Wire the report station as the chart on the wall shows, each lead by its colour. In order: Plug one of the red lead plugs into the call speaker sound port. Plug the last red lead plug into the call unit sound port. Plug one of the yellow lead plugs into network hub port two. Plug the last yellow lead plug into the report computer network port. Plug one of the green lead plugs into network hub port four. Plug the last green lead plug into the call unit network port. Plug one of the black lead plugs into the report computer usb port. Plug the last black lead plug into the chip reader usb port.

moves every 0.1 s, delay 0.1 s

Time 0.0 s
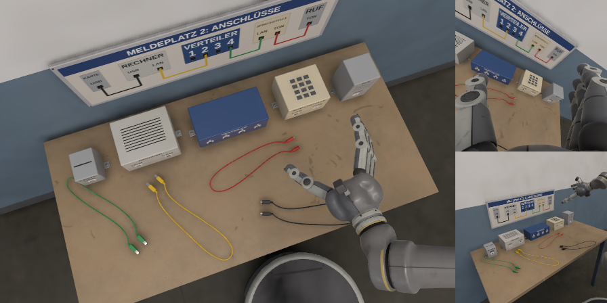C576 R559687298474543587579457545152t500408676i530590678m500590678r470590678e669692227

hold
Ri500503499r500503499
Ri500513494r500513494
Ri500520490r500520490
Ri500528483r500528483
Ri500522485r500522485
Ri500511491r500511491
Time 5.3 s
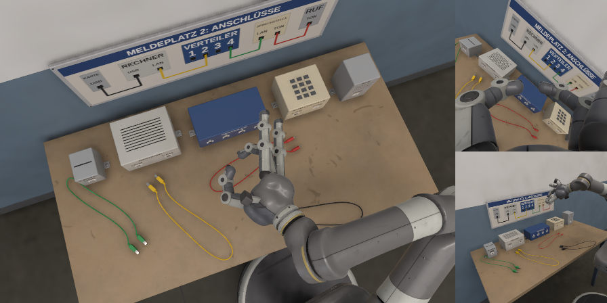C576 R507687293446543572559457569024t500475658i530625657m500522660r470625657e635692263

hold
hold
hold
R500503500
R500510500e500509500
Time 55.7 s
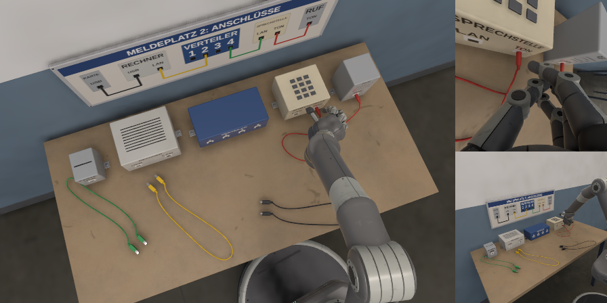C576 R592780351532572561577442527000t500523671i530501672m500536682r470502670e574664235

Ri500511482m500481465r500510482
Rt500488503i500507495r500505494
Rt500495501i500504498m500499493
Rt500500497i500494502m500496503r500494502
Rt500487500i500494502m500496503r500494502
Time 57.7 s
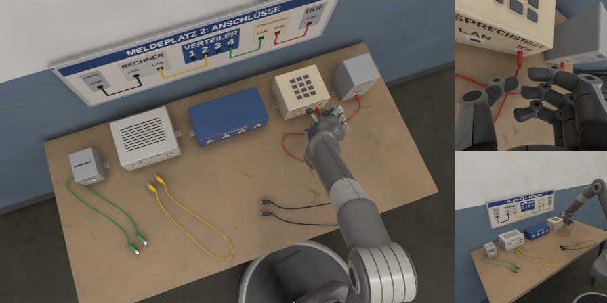C576 R591779349532573561578443527004t500466670i530504649m500493646r470485629e574663233

R478482468497498507500i500502504m500495501r500494495
R475481464497498508500i500502504m500498503r500494495
R473480462497498508500i500502504m500500504r500495495
R471480462497497508500i500502504m500501504
R470481462496496508500i500502504m500501504
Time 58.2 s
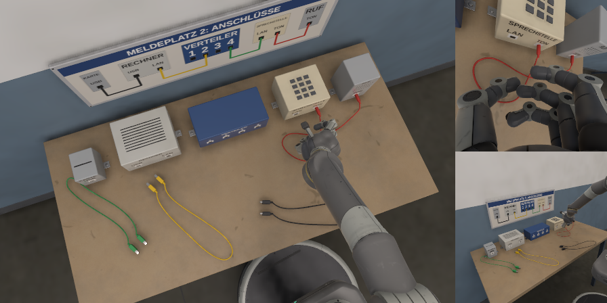C576 R580770334521578559583453531000t500469668i530507655m500487648r470477622e580655214

R469482463496495507500i500502504m500501504
R468484464497494507500i500502504m500502504
R466485465497493508500i500503504m500502505
R464486466496493508500i500503504m500502505
R461489469496492509500i500503504m500502504
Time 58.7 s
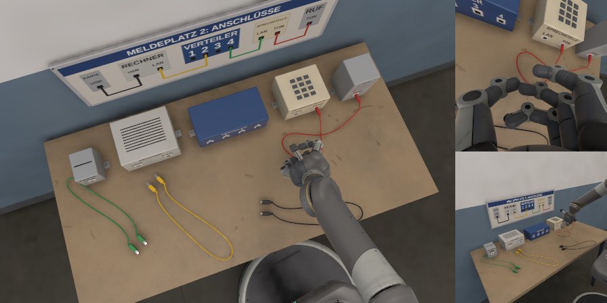C576 R561760311503582557585468542000t500469668i530511662m500490655r470475620e585651192

R459492472495491509500i500503504m500502504
R457494474494491510500i500503504m500503504
R455497477494490511500i500503504m500503504
R453501482493490511500i500504504m500503504
R451506487492490510500i500504504m500502504
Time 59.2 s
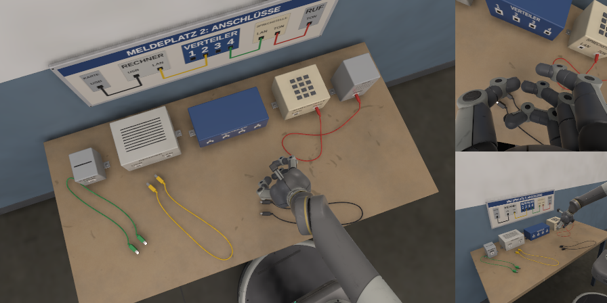C576 R538755296481585548581486557001t500469668i530516668m500493662r470475620e588651183

R450510492492491510500i500504504m500502504
R451512495492491510500i500504503m500503504
R451514498492491509500i500505503
R451517501492492509500t500498502i500505503
R451519504493494509500t500491505i500504503
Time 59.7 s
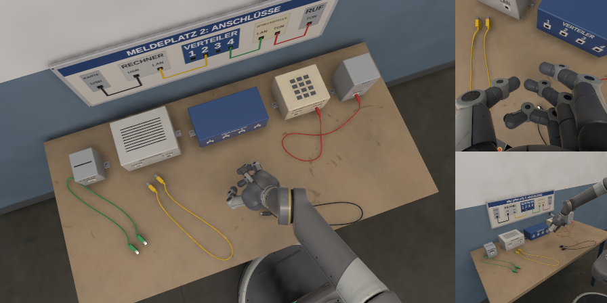C576 R511761291460586531571508570006t500468670i530523674m500497668r470475619e582651196

R452520507493495510500t500490506i500504503
R453522508493495511500t500492505
R454523510494496511500
R455523511496496509500
R455524511498496508500
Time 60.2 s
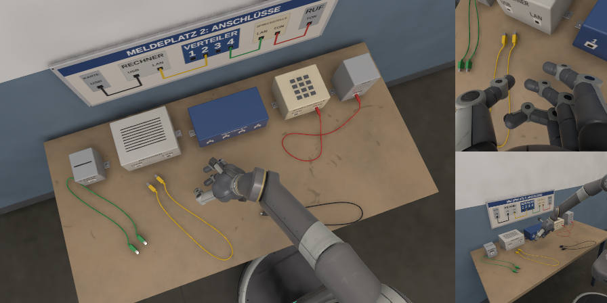C576 R488771293445582516562527574016t500458675i530528678m500498669r470475619e569657217

R456524512500497507500
R460523512502497505500
R466519509502498504500
R474514507502499504500
R486507504
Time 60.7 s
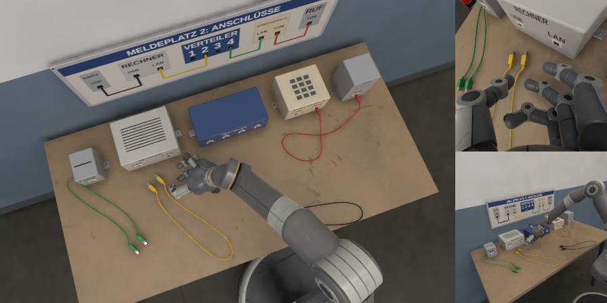C576 R462784299435576510553535578017t500457676i530528678m500498669r470475619e558668235

R496502502501500501500
hold
hold
R490509503
R481517504500501500500
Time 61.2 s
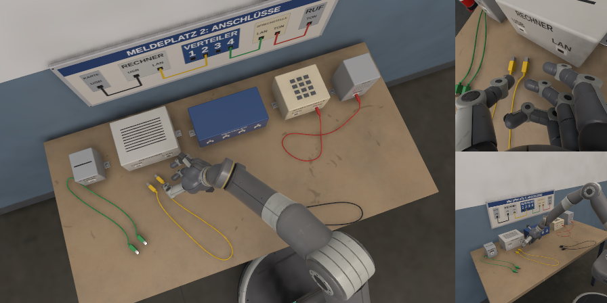C576 R459785300434574511551535578017t500457676i530528678m500498669r470475619e557671237

R476522505
R478521504500501500500
R486518503
R494514502
R499507501501501501500
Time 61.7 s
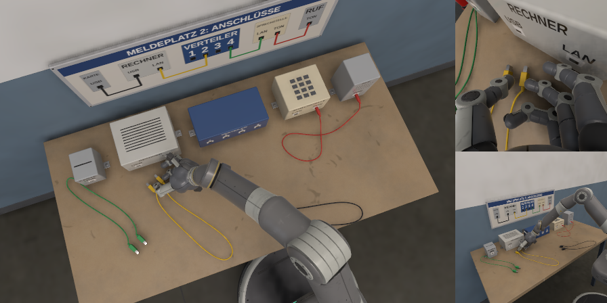C576 R448796301434574511552535578017t500457676i530528678m500498669r470475619e549679244

Ri500502501
Ri500504501m500502502
Ri500506502m500503502
Ri500507502m500504503
Rt500512500i500508502m500505503
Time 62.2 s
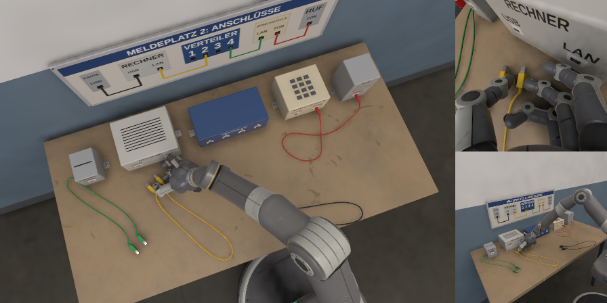C576 R448797302434574512553535578016t500457676i530527678m500497668r470475619e550680245

Rt500513502i500509502
Rt500513502i500509502m500505503
Rt500512502i500509502
Rt500513501m500503502
Rt500514500i500506501m500501501
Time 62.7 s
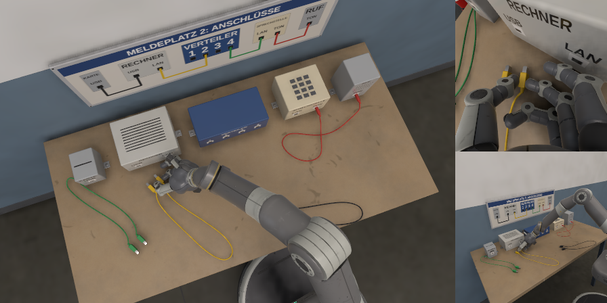C576 R448797301433573512552535578008t500468678i530530679m500500670r470475619e550680245

Rt500516499i500503501m500499500
hold
hold
Ri500494498m500494497
Ri500491497m500490495
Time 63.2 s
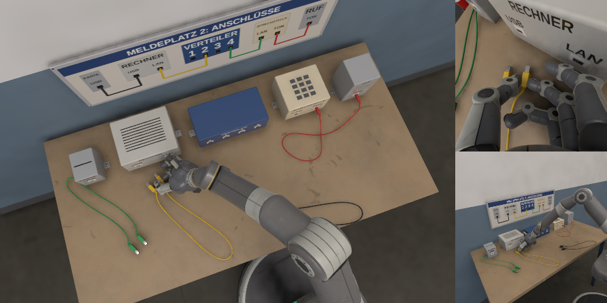C576 R448796301433573512552535578006t500473681i530532679m500502671r470475619e550680245

Ri500491497m500488494
Ri500499500
R502504502i500503501
R502495501m500488494
R503485499
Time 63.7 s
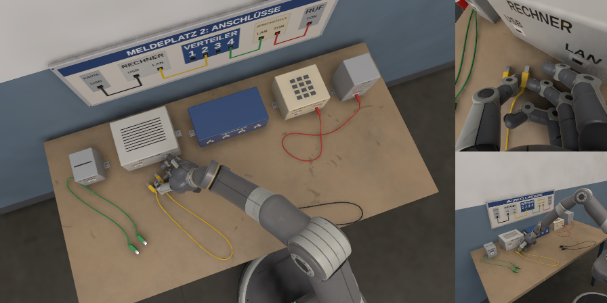C576 R448796301433573512552535577006t500472681i530526677m500501670r470475619e550680245

R502475495
R503474493
R502484496
hold
hold
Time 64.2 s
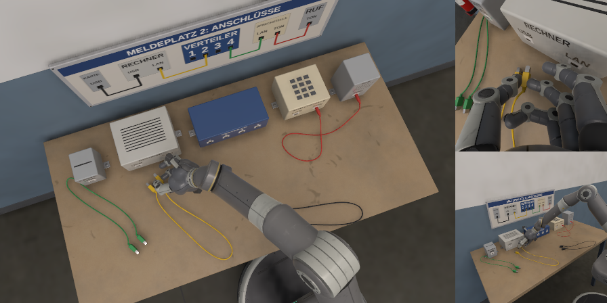C576 R449786299433574512553535577006t500473681i530527678m500502671r470475619e551674238

hold
R505498501502501496500
R511498502504502492500
R515496501507502489500
R519496503508503486500
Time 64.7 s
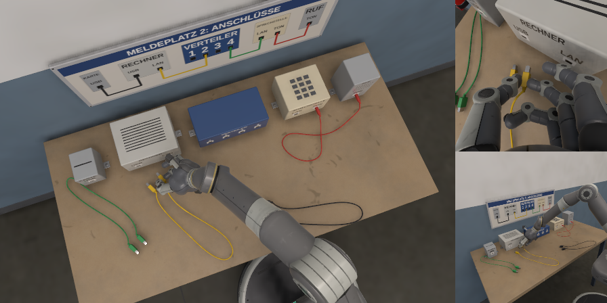C576 R452786300440578516557527578006t500473681i530527678m500502671r470475619e549672234

R521495504509503485500e483491467
R521496504510504484500e484494469
R522496505510504483500e483496470
R521496504510504483500e481499470
R521497504510504484500e477502468
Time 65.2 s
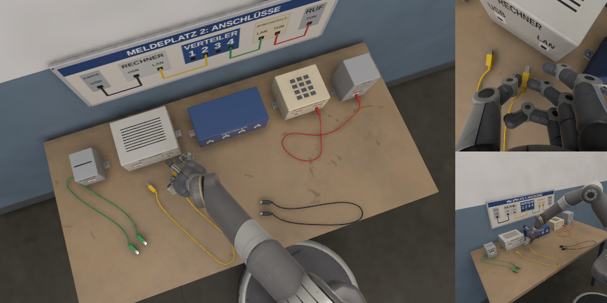C576 R464784303464587534564497576006t500473681i530528678m500502671r470475619e542668218

R522497504510504484500e474506466
R521497504509504483500
R520497504509504484500
R517498504508503487500
R513498502507503490500
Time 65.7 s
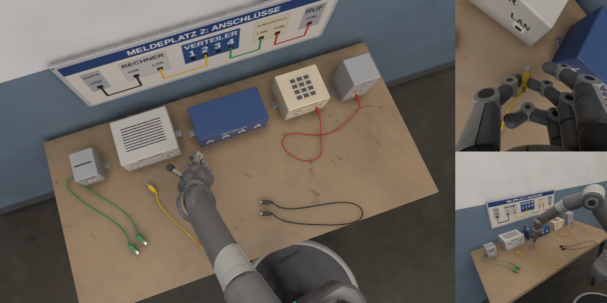C576 R476782306491586550564466569006t500473681i530528678m500502671r470475619e530670202

R507499501504502493500
R502500500
hold
hold
hold
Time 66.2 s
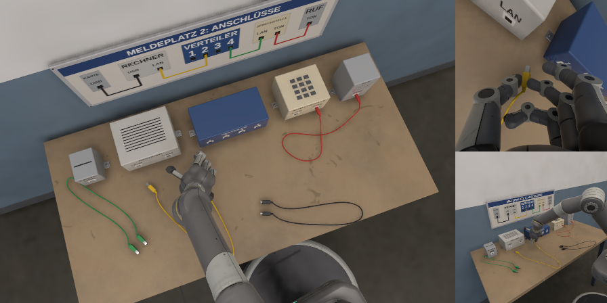C576 R479782306499584554562458566006t500473681i530528678m500502671r470475619e525673197

Ri500511501m500494497
Ri500516503m500491495
Ri500516502m500488493
Ri500516501m500487492
Ri500516500
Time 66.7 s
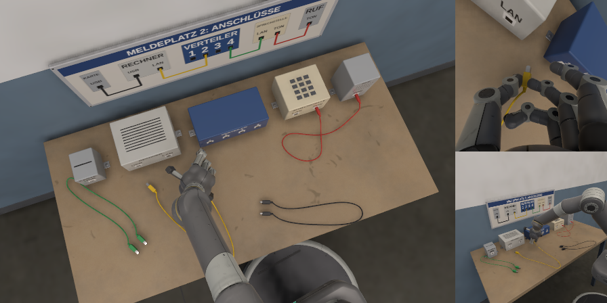C576 R479782306499584554562458566006t500474681i530543680m500503671r470475619e525673197

Ri500516500m500487492
Ri500516499
Ri500516498
Ri500516498
Ri500513498
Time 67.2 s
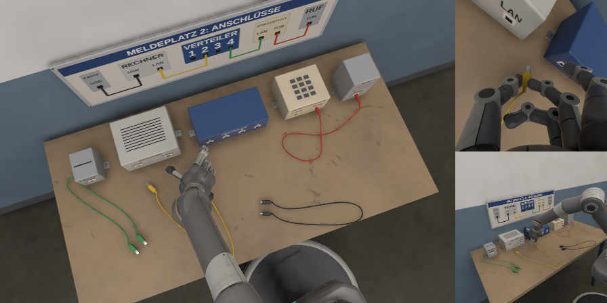C576 R479782306499584554562458566006t500474681i530568679m500503671r470475619e525673197

hold
hold
R505494499502501497500
R511488498504502494500
R515484496506502490500
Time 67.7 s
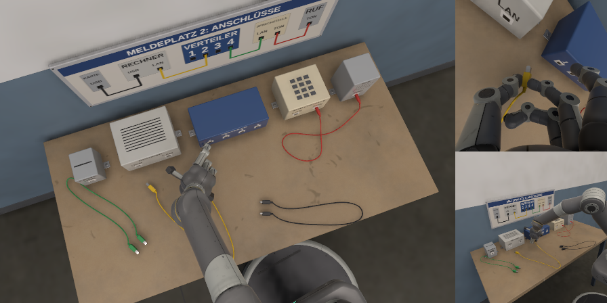C576 R480780306502583556562455565005t500474681i530578677m500503670r470475619e525674196

R519483497508503487500
R521484499509504485500
R522486501509504484500
R522490505510504484500
R520495507510504484500
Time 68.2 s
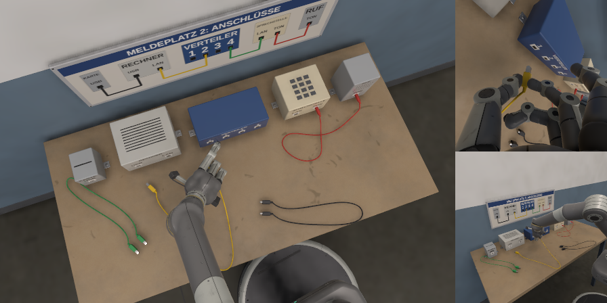C576 R492772306524571567551433553006t500474681i530578677m500503670r470475619e519678183

R519500509510504484500
R519505512510504484500
R519510514510503484500
R517515517510503484500
R514520520509503486500
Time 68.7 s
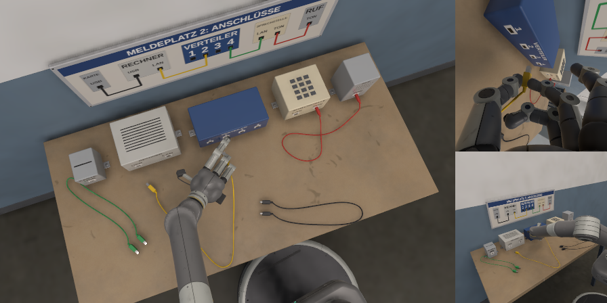C576 R502773311544550575533414538006t500474681i530578677m500503670r470475619e505697176

R510524521507503489500
R504524520504502493500
R498520517
R498512510
hold
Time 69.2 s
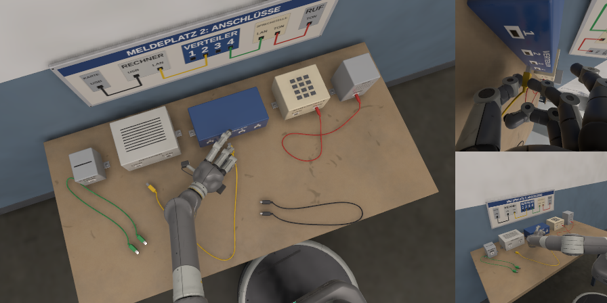C576 R506785323555533577519406527006t500474681i530578677m500503670r470475619e494720183

hold
hold
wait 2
R500499500
hold
R500499500
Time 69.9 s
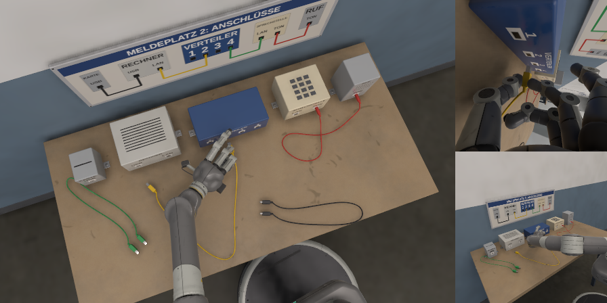C576 R506785323554533577520406527006t500474681i530578677m500503670r470475619e494720184

hold
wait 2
R499502505
R497504509499500500500
R497505512
R498503511499500499500
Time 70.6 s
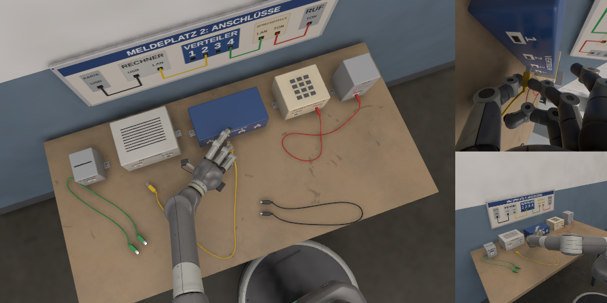C576 R505785325554534577519406528006t500474681i530578677m500503670r470475619e494721186

R498502508
R498501504
R498500503
R499500503
R500501503501499499500
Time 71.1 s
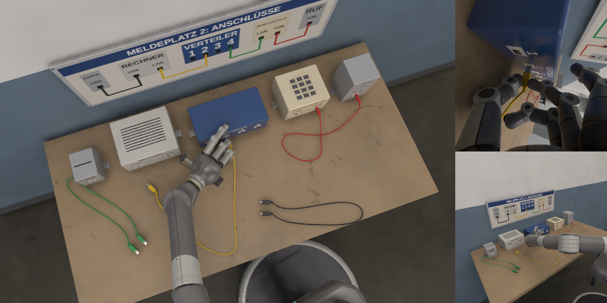C576 R503786329554534577518406529006t500474681i530578677m500503670r470475619e493723190

R500501503502499499500
R499501505
R499501506502500500500
R500501506
R500500505501500500500
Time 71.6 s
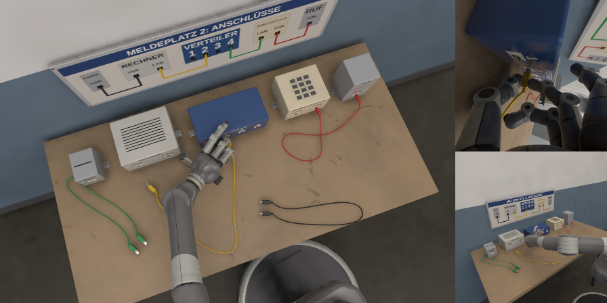C576 R503787330554532578518405526006t500474681i530578677m500503670r470475619e493725190

hold
hold
Rt500501500i500497503m500512506
Rt500501500i500501501m500512505
Rt500501500i500503501m500514506
Rt500501500i500506499m500511502
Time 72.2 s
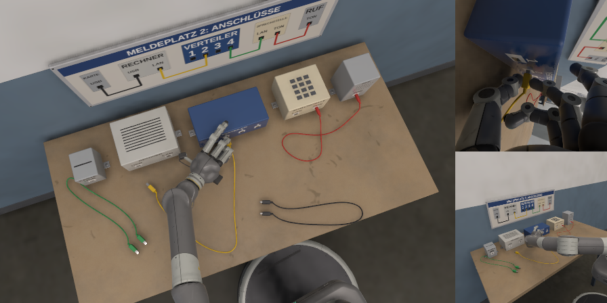C576 R503787331554531578517405526013t500474681i530577679m500510674r470475619e493726191

Rt500501500m500510501
Ri500505499m500509500
Rt500501500i500505500m500508500
Ri500504500m500505500
Ri500504499m500502500
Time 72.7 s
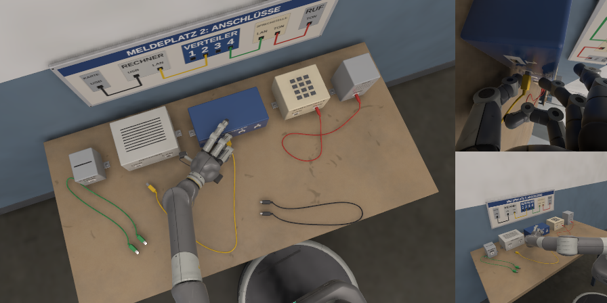C576 R503787332554531578518405525028t500473682i530585678m500525676r470475619e493726191

Ri500506499
hold
Ri500505499
R501500500500500501500i500505498
R501501499500500507500
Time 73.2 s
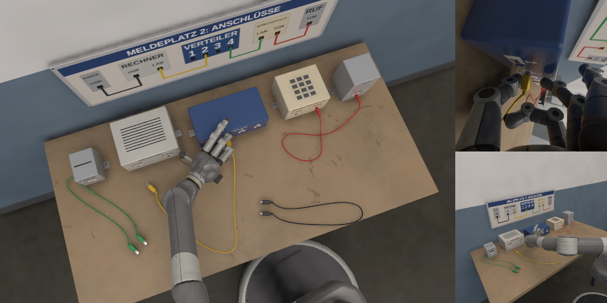C576 R503787331554531578518405525030t500473682i530593677m500527676r470475619e493726191

R501503499499500514500
R501503498499500517500
R502502497499500518500m500500501
R502501496498499519500m500500502
R503500496498499519500
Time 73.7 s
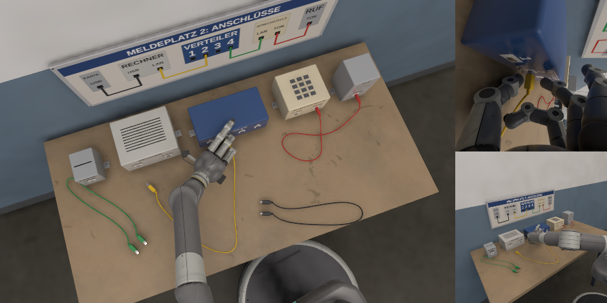C576 R503788331545544578539412526030t500474682i530597675m500527676r470475619e495717190

R503500495498500518500
R502500495499500518500
R503499495499499518500
R504499495498499518500
R503499495498500519500
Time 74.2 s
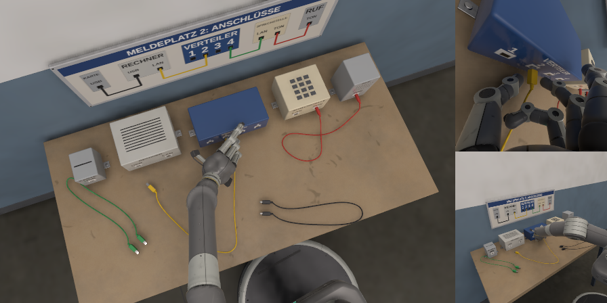C576 R504789328527558577567431529030t500474682i530597675m500527678r470475619e502701190

R504499496499500519500
R504499496499499518500
R504499496498499518500
R504499497498499518500
R504499498498499518500
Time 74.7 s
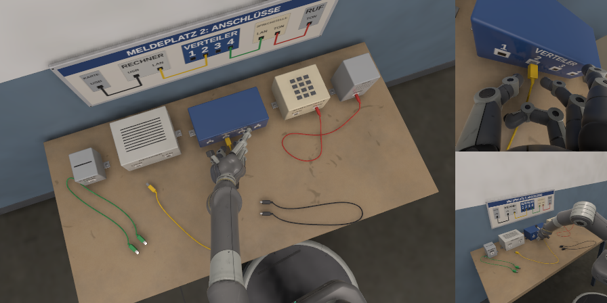C576 R505789326504566575586459531030t500474682i530597675m500527678r470475619e513685194

R504499499498500518500
R505500499499500519500e531477523
R504500498499499518500e531480524
R503500498498499516500e531483523
R503499499499499510500
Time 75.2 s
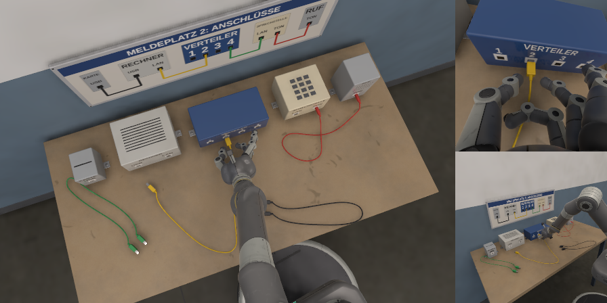C576 R507788325481565573594491532030t500474682i530597675m500527678r470475619e529672206

hold
hold
hold
hold
hold
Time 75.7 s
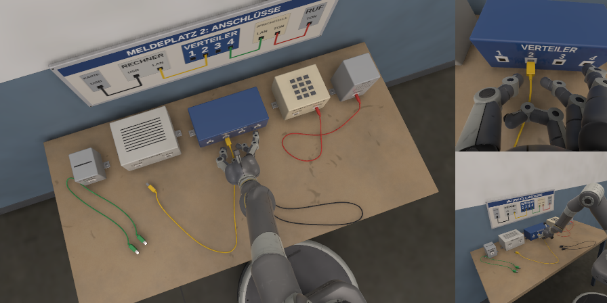C576 R508788324475564573594500533030t500474682i530597675m500527678r470475619e534670209

Rt500508495m500493502
hold
Rt500508495m500493501
Rm500490499
Rm500490498
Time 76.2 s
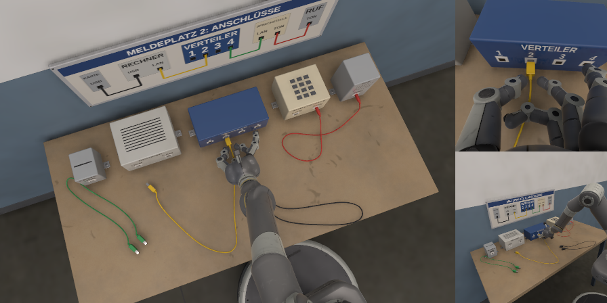C576 R508788324475564573594500533014t500482677i530597675m500520680r470475619e534670209

hold
hold
Rm500498500
hold
hold
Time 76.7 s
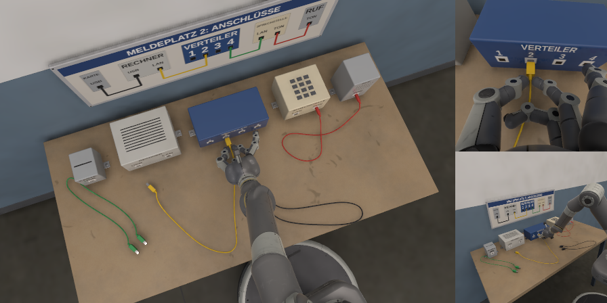C576 R508788324475564573594500533004t500483676i530597675m500511678r470475619e534670209

R499499502
R498498503
R499499503
R499500503
R499501504t500499500
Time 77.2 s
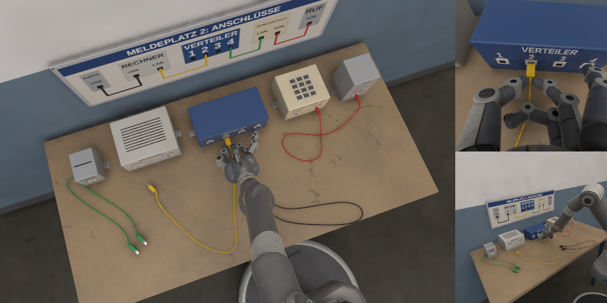C576 R507788325475564573594500533004t500483676i530597675m500511678r470475619e534670210

R498501505
R498501506m500499500
R497500507
R496500508m500500501
R496501509m500501501
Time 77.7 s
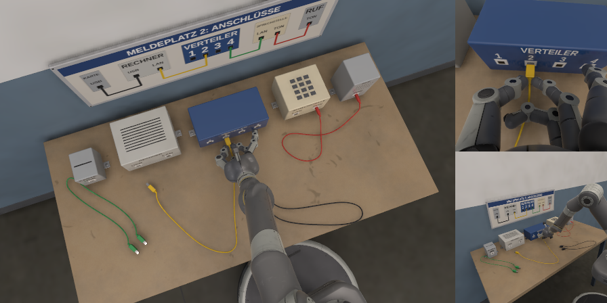C576 R507788326475564572594500533004t500483676i530597675m500510677r470475619e534671211

R496501509
R497501508
R497501508t500501500
Rm500502502
Rt500502501
Rm500502503
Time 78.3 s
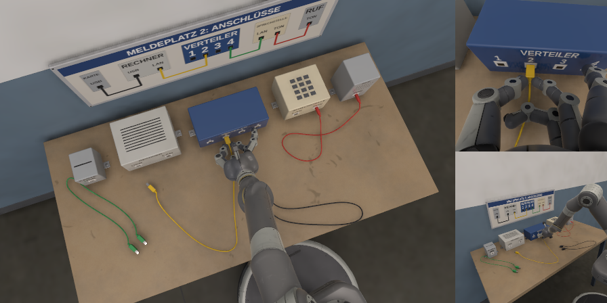C576 R506788327475564572594500533004t500483676i530597675m500510677r470475619e533671212

R497501507
R499501503
R500500498
R502498494t500500499m500500499
R504494490t500499498
R505486487t500499499m500499498
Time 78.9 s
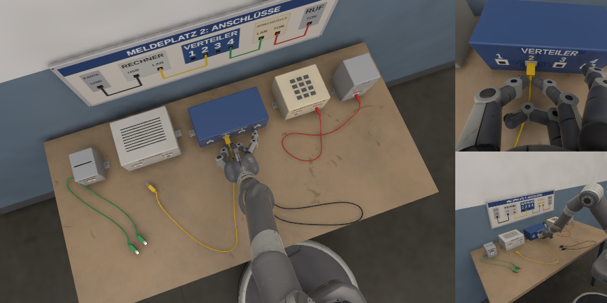C576 R507788325475564573594500533004t500484676i530597675m500511679r470475619e534670210

R505479486
R503478487
R503482490
R502490495
hold
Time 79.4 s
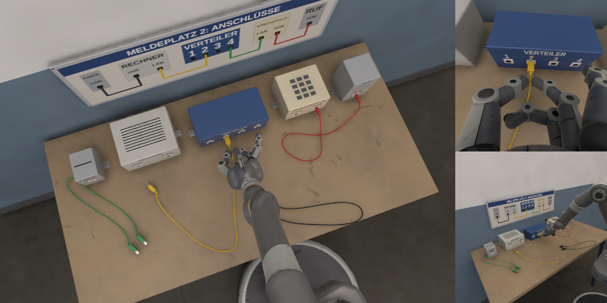C576 R509778319475564573594500533004t500483675i530597675m500510678r470475619e542663202

R500500500
hold
Rt500486500i500492503m500491495
Rt500485500i500493502
Rt500484500i500484506m500492495
